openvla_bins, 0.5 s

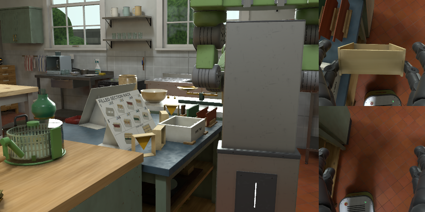R 783 -186 1695, 18 71 68, 95 6 -31, 126, tips 18 -74 147, 18 74 147, -18 74 147, -18 -74 147. L 428 -120 1852, 18 71 68, 95 6 -31, 125, tips 18 71 147, 18 -71 146, -18 -59 149, -18 59 149. Base. Camera 520, 0 -98 -18

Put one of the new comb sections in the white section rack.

129 128 128 128 128 128 255 128 128 128 128 128 128 128 128 128 128 128 128 129 128 128 128 128 128 254 128 128 128 128 128 128 128 128 128 128 128 128 153 94 162
